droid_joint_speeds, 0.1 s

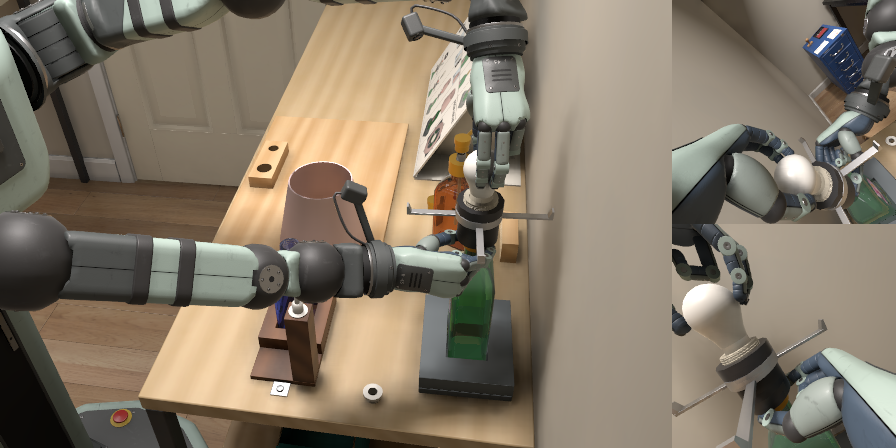R joints 90 -17 47 46 -8 24 30, 662 243 988, 25 95 -21, 97 -25 -1, 15, tips 12 20 104, 12 58 105, 6 38 52, -9 37 47. L joints 113 21 21 26 -33 -74 -42, 664 248 1098, 1 0 -100, -49 87 0, 41, tips 13 -11 105, 21 -64 105, 6 -65 106, -8 -35 47. Torso joints 726. Base. Camera 829 -372 1545, -38 67 -64, 89 46 -5

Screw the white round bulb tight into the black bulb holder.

[0.01, 0.01, 0.00, 0.02, 0.00, 0.01, 0.00, 1.00, 0.005, 0.041, -0.025, 0.010, -0.035, -0.025, 0.000, 0.000, 0.000, 0.000, 0.000, 0.000, 0.79, -0.15, -1.35, 1.23, -0.51, 1.37, 1.05, 0.49, -0.001, 0.015, 0.001, 0.001, -0.011, 0.003, 0.000, 0.000, 0.000, 0.000, 0.000, 0.000, 0.000, 0.000, 0.000, 0.00]
